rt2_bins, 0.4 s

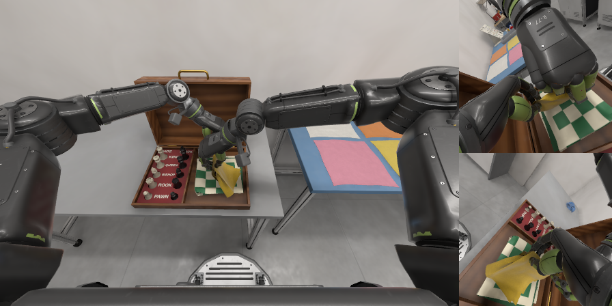R 406 50 121, 11 -3 -99, 3 100 -3, 0, tips 15 41 123, 24 57 125, 6 56 124, -10 43 56, -22 42 51. L 494 49 119, -9 -2 -100, 2 100 -2, 0, tips 17 -44 122, 24 -57 124, 6 -57 124, -10 -43 56, -22 -42 51. Base. Head 0 49. Camera 102 1 532, 66 0 -75, 0 -100 0

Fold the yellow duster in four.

0 132 112 155 131 128 130 255 128 128 128 128 128 128 128 128 128 128 128 128 128 128 128 132 113 155 132 129 129 255 128 128 128 128 128 128 128 128 128 128 128 128 128 128 128 128 128 128 128 128
